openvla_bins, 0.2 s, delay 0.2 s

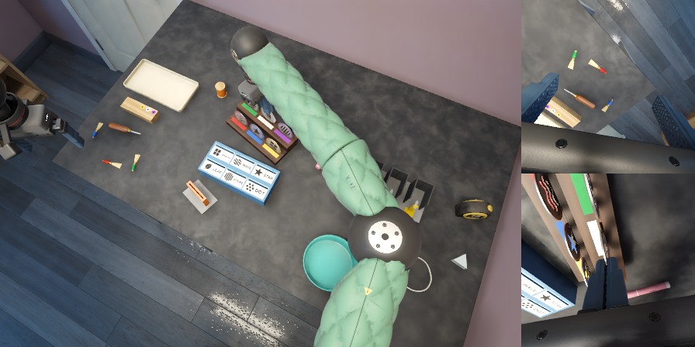R 21 -184 905, 22 51 83, 69 -68 24, 1. L -473 -67 727, 3 36 93, -100 10 0, 110. Camera 885, -3 -36 -93

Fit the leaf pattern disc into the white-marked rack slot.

128 130 132 128 128 128 0 128 128 128 128 128 128 255
